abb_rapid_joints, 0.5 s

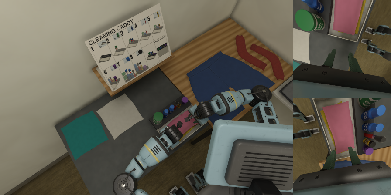R joints 106 45 -83 121 79 -92 -17, 445 -181 172, 10 0 -99, 99 1 10, 39. L joints 110 20 -87 107 80 -93 -3, 446 32 173, 9 1 -100, -100 0 -9, 40. Torso joints 417. Base. Camera 367 239 1210, 32 -24 -92, -60 -80 0
T_ROB_R: MoveAbsJ [106.5,45.4,-83.0,120.5,79.0,-92.1,-16.5], vmax, fine, tool0;
T_ROB_R: g_MoveTo 39.3;
T_ROB_L: MoveAbsJ [110.2,19.7,-87.3,107.3,80.1,-92.5,-2.7], vmax, fine, tool0;
T_ROB_L: g_MoveTo 39.7;
Set_torso [416.7];
Set_base [0.0,0.0,0.0];

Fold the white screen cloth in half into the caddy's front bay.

T_ROB_R: MoveAbsJ [107.4,35.9,-82.3,111.1,81.8,-94.2,-16.5], vmax, fine, tool0;
T_ROB_R: g_MoveTo 43.2;
T_ROB_L: MoveAbsJ [110.2,26.3,-85.4,105.7,83.5,-93.2,-10.9], vmax, fine, tool0;
T_ROB_L: g_MoveTo 43.7;
Set_base [0.0,0.1,0.0];
